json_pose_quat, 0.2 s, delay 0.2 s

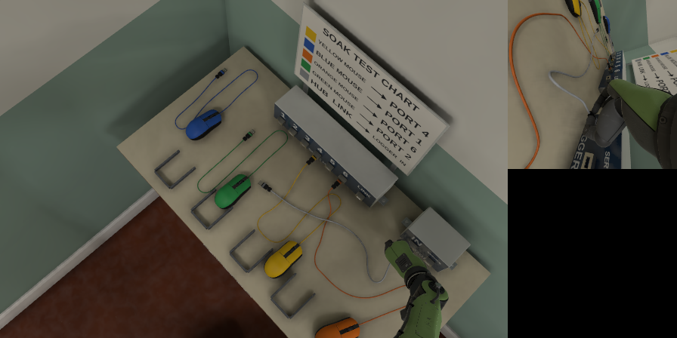R 184 -708 38, 14 -55 -82, 96 27 -1, 2, tips 21 35 106, 18 59 107, 6 46 62, -10 43 56. Base. Camera 129 -246 1376, 32 -14 -94, -44 -90 -1
{"arm": {"position": [0.184, -0.708, 0.038], "rotation": [0.234, 0.578, 0.761, -0.182], "gripper": 0.002, "thumb": [0.021, 0.035, 0.106], "index": [0.018, 0.059, 0.107], "middle": [0.006, 0.046, 0.062], "ring": [-0.010, 0.043, 0.056]}, "base": [0.000, 0.000, 0.000]}

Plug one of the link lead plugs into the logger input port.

{"arm": {"position": [0.185, -0.720, 0.040], "rotation": [0.247, 0.577, 0.754, -0.196], "gripper": 0.000, "thumb": [0.021, 0.057, 0.092], "index": [0.023, 0.039, 0.094], "middle": [0.006, 0.045, 0.062], "ring": [-0.010, 0.043, 0.055]}, "base": [0.000, 0.000, -0.001]}
